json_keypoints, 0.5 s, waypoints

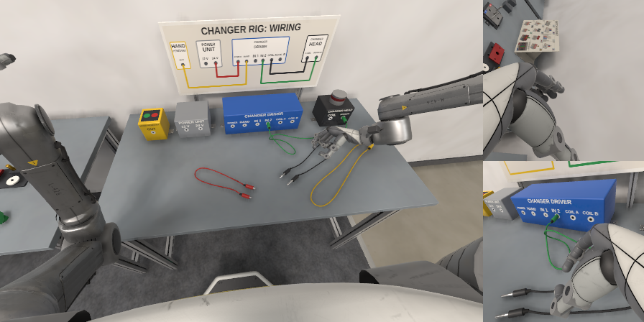R 549 -344 80, -21 68 -70, 97 22 -8, 11, tips 17 32 122, 18 70 123, 6 47 80, -11 43 71. L 557 449 441, 100 -6 5, -7 -95 31, 104, tips 9 10 133, 25 -112 135, 7 -113 135, -11 -113 131. Base. Head -7 53. Camera 129 -11 627, 60 -7 -80, -12 -99 0
{"right": {"points": [573.9, -425.6, 164.1, 533.8, -347.3, 81.0, 563.5, -340.5, 78.7], "thumb": [16.6, 32.0, 122.0], "index": [18.1, 70.4, 123.1], "middle": [6.4, 47.0, 79.9], "ring": [-11.0, 43.2, 71.3]}, "left": {"points": [437.0, 456.7, 434.5, 552.0, 390.8, 460.1, 561.3, 508.0, 421.6], "thumb": [8.8, 9.9, 133.1], "index": [24.9, -112.5, 134.8], "middle": [6.5, -112.5, 135.3], "ring": [-11.4, -113.2, 131.3]}, "base": [0.0, 0.0, 0.000], "head": [-0.120, 0.923]}

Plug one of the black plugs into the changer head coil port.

{"right": {"points": [552.1, -347.9, 155.4, 503.0, -311.9, 50.9, 528.3, -294.3, 49.6], "index": [18.1, 70.0, 123.0], "middle": [6.4, 47.2, 80.2], "ring": [-11.0, 43.2, 71.4]}, "left": {"points": [437.2, 457.9, 434.1, 552.1, 391.9, 459.9, 561.5, 509.0, 421.3]}}
